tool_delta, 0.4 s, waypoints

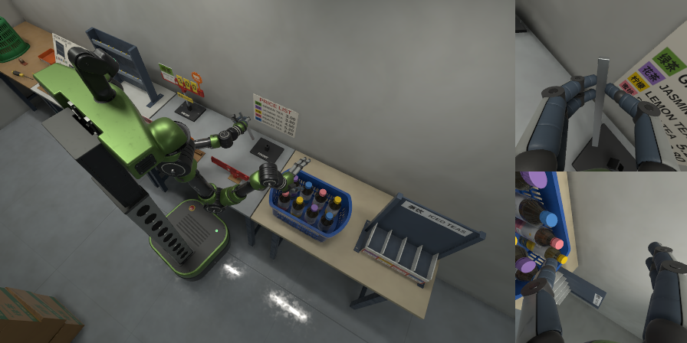R 197 1064 625, 75 39 54, 7 -85 52, 126, tips 0 -75 146, 12 74 147, -12 74 147. L -101 1244 1127, 8 42 90, 92 -39 10, 9, tips 0 13 145, 12 -13 146, -12 -13 146. Base. Camera 1442, -1 86 52, 100 1 0

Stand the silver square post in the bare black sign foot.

R500500500i500500500m500500500 L465590434461527538491t500489495i500510497m500510497 B500500500
